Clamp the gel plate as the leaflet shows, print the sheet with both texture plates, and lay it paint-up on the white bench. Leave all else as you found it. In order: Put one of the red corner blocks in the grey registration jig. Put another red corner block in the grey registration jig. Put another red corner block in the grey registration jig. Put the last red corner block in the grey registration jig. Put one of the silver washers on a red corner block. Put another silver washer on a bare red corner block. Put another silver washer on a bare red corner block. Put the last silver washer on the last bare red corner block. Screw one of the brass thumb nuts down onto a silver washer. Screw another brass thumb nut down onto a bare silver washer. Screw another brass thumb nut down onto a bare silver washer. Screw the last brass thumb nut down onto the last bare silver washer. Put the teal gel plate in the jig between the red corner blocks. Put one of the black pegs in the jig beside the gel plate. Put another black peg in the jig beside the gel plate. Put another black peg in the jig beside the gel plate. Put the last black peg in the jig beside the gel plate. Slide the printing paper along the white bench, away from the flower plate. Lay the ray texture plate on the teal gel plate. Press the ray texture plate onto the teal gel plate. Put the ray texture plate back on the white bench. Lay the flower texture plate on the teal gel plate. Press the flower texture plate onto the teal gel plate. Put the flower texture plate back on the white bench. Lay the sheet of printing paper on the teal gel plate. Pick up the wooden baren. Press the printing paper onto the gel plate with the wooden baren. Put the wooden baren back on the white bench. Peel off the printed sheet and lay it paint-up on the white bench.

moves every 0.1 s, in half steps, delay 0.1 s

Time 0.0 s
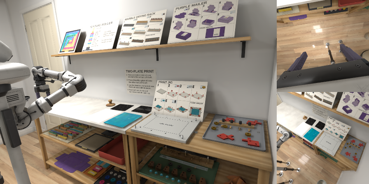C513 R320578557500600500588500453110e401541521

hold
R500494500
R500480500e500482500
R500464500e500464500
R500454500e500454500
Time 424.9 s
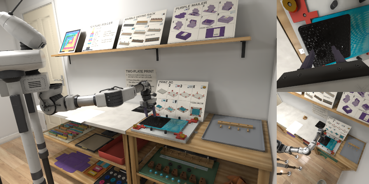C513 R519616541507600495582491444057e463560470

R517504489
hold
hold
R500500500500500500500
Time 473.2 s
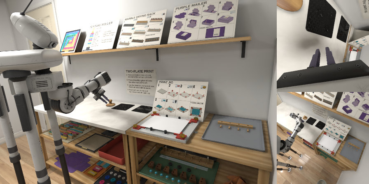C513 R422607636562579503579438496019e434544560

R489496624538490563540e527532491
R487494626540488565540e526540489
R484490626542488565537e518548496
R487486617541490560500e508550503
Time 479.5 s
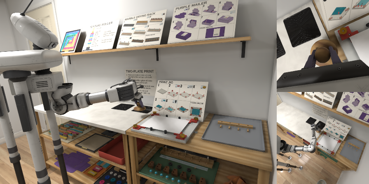C513 R502608578532590528566500425040e478552472

R568502412500518500500e487498432
R568502412500518500500e486500436
R568502412500520500500e484502440
R568500412500520500500e483500444
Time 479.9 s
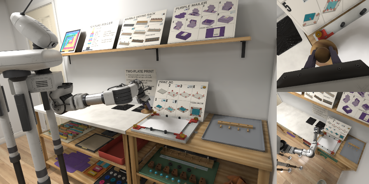C513 R517608559536590524555500416040e475552458

R568500412500520500500e483502450
R568500412499518499500e481500451
R567502411499518501500e484502460
R567500411499520501500e484502463
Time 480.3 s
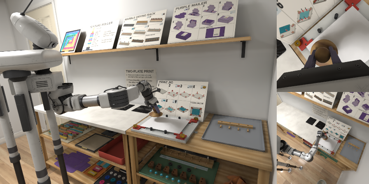C513 R530608542538590519545500410040e471552448

R563502418500518500500e485506467
R539502449499512499500
R515500481
hold
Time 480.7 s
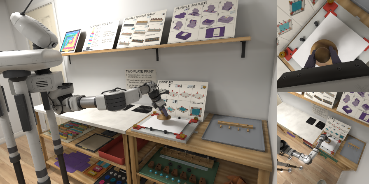C513 R539609531540591515536500407040e469553444

hold
hold
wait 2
R496520501501498501500
R496540501
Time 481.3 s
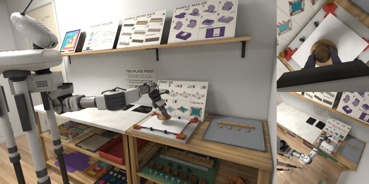C513 R538610531539591515537500407040e469554444

R497544500
R497536500
R497526500e500508500
R499520499
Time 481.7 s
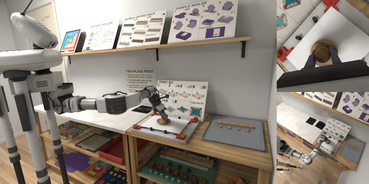C513 R538618531539591516537500407040e470558443

R499514499
R500514500501500501500
hold
hold
